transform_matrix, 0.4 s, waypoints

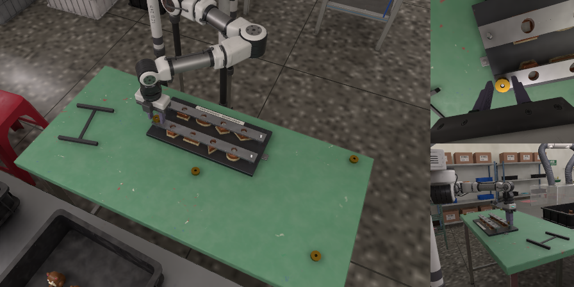R 635 0 62, -2 -1 -100, 25 97 -2, 39. Base. Camera 1381 355 1023, -57 -11 -81, -19 98 0
matrix: -0.968 0.252 -0.018 0.635 0.252 0.968 -0.014 0.000 0.014 -0.018 -1.000 0.062; gripper: 0.039
base: 0.000 0.000 0.000

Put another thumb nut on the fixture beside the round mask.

matrix: -0.968 0.252 -0.019 0.636 0.252 0.968 -0.016 0.000 0.015 -0.020 -1.000 0.085
